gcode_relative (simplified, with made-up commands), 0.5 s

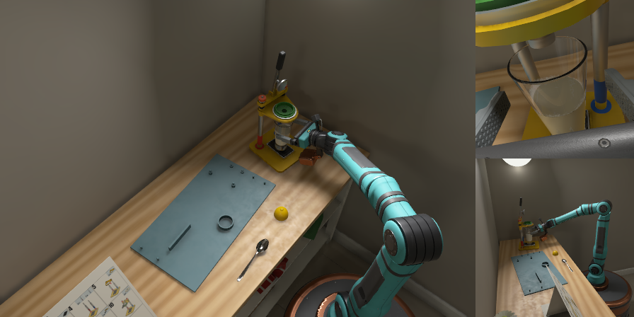R 718 -86 155, 90 36 -26, 37 -93 0, 106. Base. Camera -181 640 1347, 56 -31 -77, -49 -87 0

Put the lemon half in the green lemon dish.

G91 G1 X-69.6 Y18.8 Z-11.0 A-4.0 B6.6 C1.9 S68.5
